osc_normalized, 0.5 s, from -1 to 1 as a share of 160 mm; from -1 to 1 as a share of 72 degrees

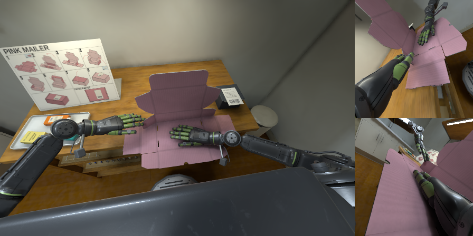R 316 -94 745, 16 43 -89, 34 82 46, 30, tips 56 104 75, 28 143 97, 6 153 102, -16 145 97, -40 123 85. L 375 190 819, 8 -21 -97, -33 91 -23, 30, tips 56 -104 75, 26 -140 101, 11 -157 96, -17 -145 97, -40 -122 87. Base. Head -9 57. Camera 88 -10 1353, 54 -8 -84, -15 -99 0

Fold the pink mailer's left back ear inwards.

[-0.003, 0.001, 0.001, 0.000, 0.000, 0.000, 0.43, -0.007, 0.004, 0.000, -0.008, 0.001, -0.003, -0.009, 0.023, -0.022, -0.016, 0.002, -0.010, 0.000, 0.000, 0.000, 0.006, 0.017, -0.002, 0.000, -0.001, -0.004, 0.33, 0.000, 0.000, 0.000, 0.022, -0.016, -0.017, -0.065, 0.014, 0.038, 0.000, 0.000, 0.000, 0.000, 0.000, 0.000, 0.000, 0.000, 0.000, 0.000, 0.000]
